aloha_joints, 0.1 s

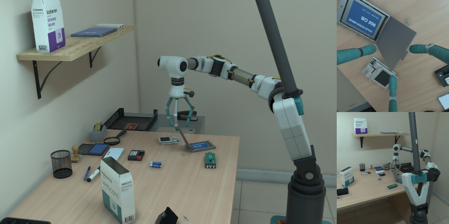R joints 125 28 -86 89 -77 101 -151, 598 -34 124, 0 -1 -100, 84 55 0, 67, tips 0 -40 199, 35 20 199, -35 20 199. Torso joints 117. Base. Camera 176 1705 825, 25 -91 -33, -97 -25 -3
[2.184, 0.492, -1.508, 1.554, -1.346, 1.764, -2.630, 0.38, 0.000, -0.040, 0.199, 0.035, 0.020, 0.199, -0.035, 0.020, 0.199, 0.117, 0.000, 0.000, 0.000]

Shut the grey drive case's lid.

[2.172, 0.564, -1.499, 1.678, -1.344, 1.752, -2.580, 0.39, 0.000, -0.040, 0.199, 0.035, 0.020, 0.199, -0.035, 0.020, 0.199, 0.117, 0.000, 0.000, 0.000]
